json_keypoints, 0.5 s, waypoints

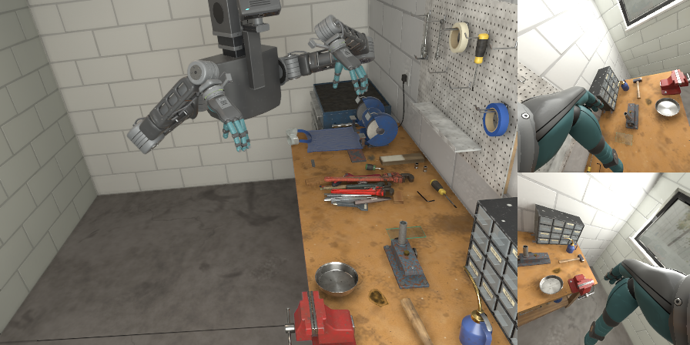R 514 -376 577, 0 0 -100, 100 0 0, 96, tips 15 -12 123, 21 106 124, 4 106 125, -13 107 122. L 512 112 607, 0 0 -100, -100 0 0, 96, tips 15 12 123, 21 -106 124, 4 -106 125, -13 -107 122. Camera 1480 -920 1061, -74 47 -48, 58 80 -11
{"right": {"points": [513.7, -375.6, 696.7, 455.7, -375.6, 576.7, 571.7, -375.6, 576.7], "thumb": [14.9, -12.0, 123.1], "index": [21.1, 105.6, 124.2], "middle": [3.9, 106.3, 125.3], "ring": [-12.6, 106.7, 121.6]}, "left": {"points": [511.6, 112.1, 726.9, 453.6, 112.1, 606.9, 569.6, 112.0, 606.9], "thumb": [15.0, 11.9, 123.1], "index": [21.1, -105.6, 124.3], "middle": [4.0, -106.1, 125.3], "ring": [-12.6, -106.8, 121.6]}}

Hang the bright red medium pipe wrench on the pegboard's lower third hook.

{"right": {"points": [513.6, -375.7, 696.6, 455.6, -375.4, 576.6, 571.6, -376.1, 576.6]}, "left": {"points": [513.4, 142.3, 645.1, 474.1, 149.0, 525.0, 552.9, 135.5, 525.1], "thumb": [15.2, -10.6, 124.5], "index": [21.0, -82.3, 125.6], "middle": [4.1, -82.7, 125.3], "ring": [-12.5, -83.1, 121.6]}}
